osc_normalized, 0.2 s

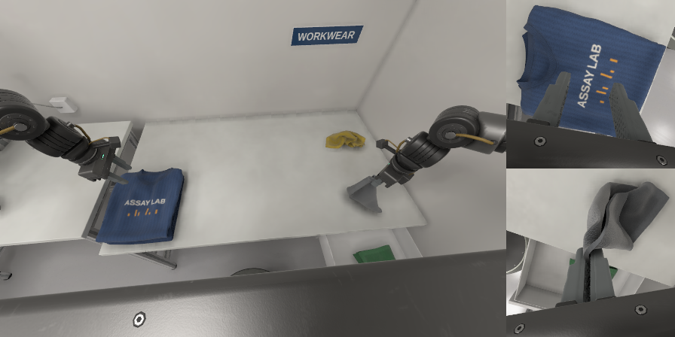R 421 -477 999, 11 0 -99, 57 -82 6, 3. L 496 391 1056, 12 -20 -97, -99 -2 -11, 43. Base. Head -5 55. Camera 122 -6 1573, 57 -5 -82, -9 -100 0

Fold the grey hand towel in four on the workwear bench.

[0.033, 0.085, 0.166, -0.002, -0.039, 0.093, 0.99, -0.003, -0.053, -0.026, -0.090, 0.009, -0.009, 0.21, 0.000, 0.000, 0.000, 0.000, 0.000]
